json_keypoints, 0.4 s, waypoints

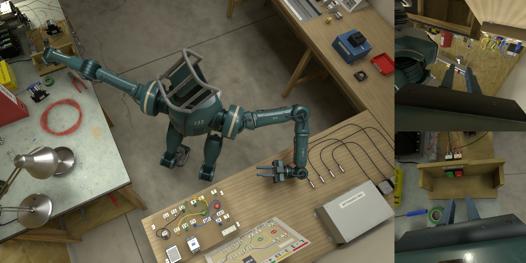R -36 -871 192, -32 -46 -83, -82 57 0, 26. L 199 414 146, 30 -95 -2, 95 30 -3, 26. Base. Camera 665 229 1532, -38 -12 -92, -33 94 1
{"right": {"points": [2.7, -815.8, 290.9, -17.0, -884.4, 191.7, -54.7, -858.5, 191.9]}, "left": {"points": [162.9, 528.8, 147.9, 221.1, 421.5, 145.1, 177.5, 407.5, 146.5]}, "base": [0.0, 0.0, 0.000]}

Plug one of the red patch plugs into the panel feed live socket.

{"right": {"points": [3.0, -815.8, 290.5, -16.9, -884.4, 191.4, -54.6, -858.5, 191.6]}, "left": {"points": [60.5, 561.1, 141.5, 151.6, 487.3, 107.2, 117.3, 457.2, 111.2]}, "base": [0.1, 0.1, 0.000]}
